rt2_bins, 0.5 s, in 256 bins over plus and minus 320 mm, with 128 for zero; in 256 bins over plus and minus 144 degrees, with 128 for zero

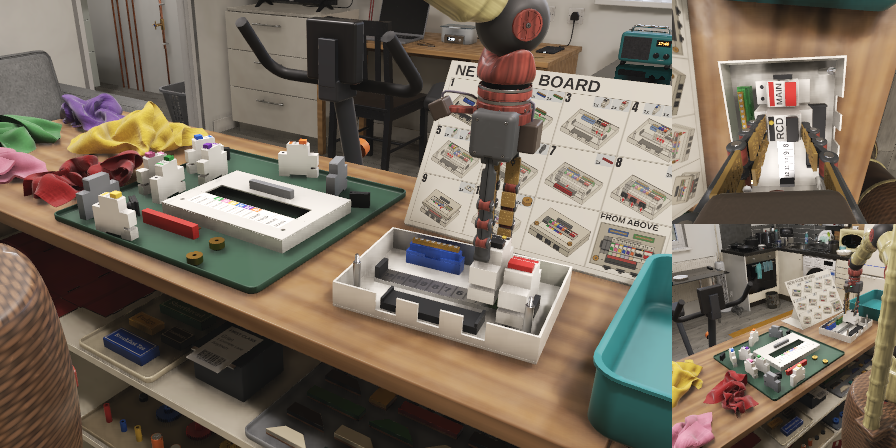R 670 -343 106, 1 0 -100, -93 -37 -1, 44. Base. Camera 24 -811 480, 58 70 -42, 77 -63 0

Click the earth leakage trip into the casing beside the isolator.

0 129 127 120 128 128 128 197 128 128 128
